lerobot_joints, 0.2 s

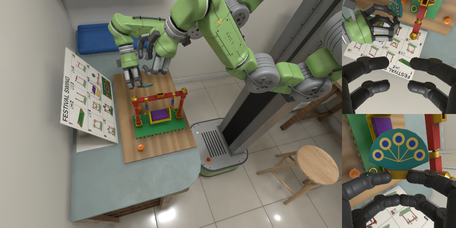R joints 3 31 35 32 86 -127 -32, 625 -64 222, -8 65 -76, 18 76 63, 17, tips 18 -16 130, 18 17 130, -18 7 130, -18 -5 130. L joints -18 1 83 53 54 -134 -9, 589 14 423, 46 -23 -86, -11 94 -31, 26, tips 18 21 131, 18 -21 131, -18 -20 130, -18 21 130. Torso joints 805. Base. Camera 658 455 813, -21 -51 -84, -96 26 8
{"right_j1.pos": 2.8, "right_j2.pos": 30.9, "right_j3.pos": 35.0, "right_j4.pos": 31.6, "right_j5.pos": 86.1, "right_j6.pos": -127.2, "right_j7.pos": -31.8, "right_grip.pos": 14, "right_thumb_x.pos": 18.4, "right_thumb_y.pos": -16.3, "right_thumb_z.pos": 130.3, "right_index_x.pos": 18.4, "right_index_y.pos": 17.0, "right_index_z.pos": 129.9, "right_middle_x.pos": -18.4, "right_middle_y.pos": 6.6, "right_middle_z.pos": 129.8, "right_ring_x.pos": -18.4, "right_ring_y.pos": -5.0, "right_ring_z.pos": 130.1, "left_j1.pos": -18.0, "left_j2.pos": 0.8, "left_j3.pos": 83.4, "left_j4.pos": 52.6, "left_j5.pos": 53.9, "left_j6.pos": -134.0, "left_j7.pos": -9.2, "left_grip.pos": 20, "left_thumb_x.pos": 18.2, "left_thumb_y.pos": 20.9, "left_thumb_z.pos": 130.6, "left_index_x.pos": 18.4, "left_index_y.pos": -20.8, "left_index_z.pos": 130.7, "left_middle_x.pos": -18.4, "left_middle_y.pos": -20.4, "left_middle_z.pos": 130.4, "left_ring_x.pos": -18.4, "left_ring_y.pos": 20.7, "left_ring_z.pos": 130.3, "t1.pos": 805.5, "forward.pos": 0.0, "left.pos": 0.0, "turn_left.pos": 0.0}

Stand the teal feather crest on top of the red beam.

{"right_j1.pos": 3.9, "right_j2.pos": 31.4, "right_j3.pos": 38.6, "right_j4.pos": 25.0, "right_j5.pos": 93.2, "right_j6.pos": -126.5, "right_j7.pos": -17.5, "right_grip.pos": 2, "right_thumb_x.pos": 18.4, "right_thumb_y.pos": -11.2, "right_thumb_z.pos": 127.9, "right_index_x.pos": 18.4, "right_index_y.pos": 9.2, "right_index_z.pos": 126.7, "right_middle_x.pos": -18.4, "right_middle_y.pos": 0.8, "right_middle_z.pos": 126.5, "right_ring_x.pos": -18.4, "right_ring_y.pos": 1.6, "right_ring_z.pos": 126.6, "left_j1.pos": -18.0, "left_j2.pos": 0.8, "left_j3.pos": 83.4, "left_j4.pos": 52.6, "left_j5.pos": 53.9, "left_j6.pos": -134.0, "left_j7.pos": -9.1, "left_grip.pos": 20, "left_thumb_x.pos": 18.3, "left_thumb_y.pos": 20.5, "left_thumb_z.pos": 130.7, "left_index_x.pos": 18.4, "left_index_y.pos": -21.1, "left_index_z.pos": 130.8, "left_middle_x.pos": -18.4, "left_middle_y.pos": -20.2, "left_middle_z.pos": 130.4, "left_ring_x.pos": -18.4, "left_ring_y.pos": 20.4, "left_ring_z.pos": 130.3, "t1.pos": 805.5, "forward.pos": 0.0, "left.pos": -0.1, "turn_left.pos": 0.0}
